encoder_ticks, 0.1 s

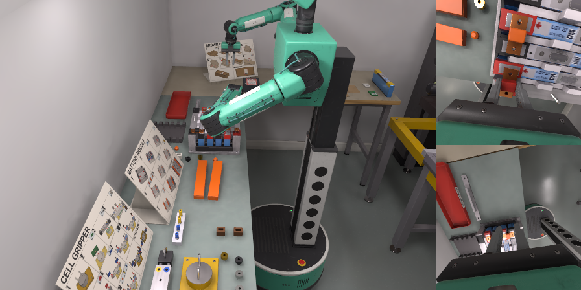R joints 53 103 -61 127 -88 80 116, 358 -507 350, -1 0 -100, -100 0 1, 26. L joints 60 6 -100 108 57 -87 -74, 338 -92 140, 1 -1 -100, 1 -100 1, 30. Torso joints 865. Base. Camera 373 1484 1056, 2 -84 -55, -100 -3 1
2647,3217,1359,3490,1045,2958,3366,26,2735,2118,909,3281,2699,1054,1206,30,865,0,0,2048

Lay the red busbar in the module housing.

2647,3217,1359,3489,1045,2958,3366,26,2732,2120,906,3277,2694,1060,1203,17,865,0,0,2048
